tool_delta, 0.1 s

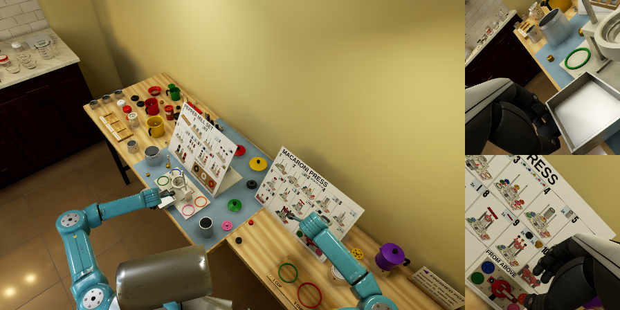R 320 1024 521, 0 100 0, 76 0 65, 27, tips 15 26 125, 24 68 126, 6 68 126. L -375 1154 723, 0 100 0, 65 0 -76, 18, tips 16 -30 125, 24 -63 126, 7 -63 125. Base. Camera 1199, 0 75 67, 100 0 0

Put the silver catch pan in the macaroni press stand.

R500500500500500500501t500500500i500500500m500500500 L504501499501501500486t503473490i497515495m499512495 B500500500
